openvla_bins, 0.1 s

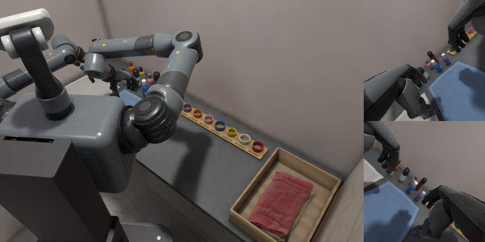R -248 -126 1168, 5 70 71, 61 -59 53, 57, tips 17 10 124, 27 84 125, 6 84 125, -16 84 121. L -376 -206 1251, 4 70 72, -75 49 -44, 58, tips 17 -9 124, 27 -84 125, 6 -84 125, -16 -84 121. Base. Camera 933, -4 -69 -72

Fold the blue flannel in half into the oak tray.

129 132 132 130 129 129 152 128 128 128 128 128 128 128 128 128 128 128 128 129 132 133 128 128 128 155 128 128 128 128 128 128 128 128 128 128 128 128 128 128 128
